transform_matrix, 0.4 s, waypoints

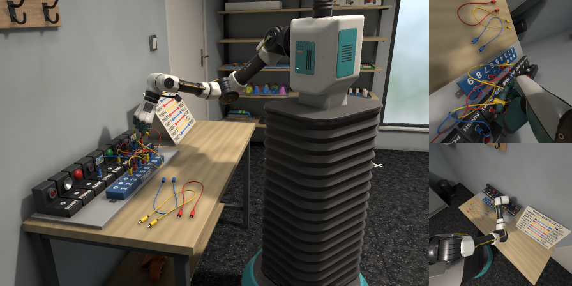R 494 -490 867, 16 -43 -89, 61 75 -26, 1, tips 18 35 106, 19 56 108, 6 45 63, -10 43 56, -22 42 51. Base. Camera 990 817 1307, -51 -79 -34, -83 55 -3
matrix: -0.776 0.609 0.163 0.494 0.498 0.751 -0.434 -0.490 -0.387 -0.256 -0.886 0.867; gripper: 0.001; thumb: 0.018 0.035 0.106; index: 0.019 0.056 0.108; middle: 0.006 0.045 0.063; ring: -0.010 0.043 0.056; little: -0.022 0.042 0.051
base: 0.000 0.000 0.000

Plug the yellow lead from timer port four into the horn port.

matrix: -0.617 0.684 0.389 0.563 0.436 0.709 -0.555 -0.492 -0.655 -0.173 -0.735 0.871; gripper: 0.000; thumb: 0.021 0.054 0.094; index: 0.023 0.038 0.096; ring: -0.010 0.044 0.055; little: -0.021 0.041 0.051
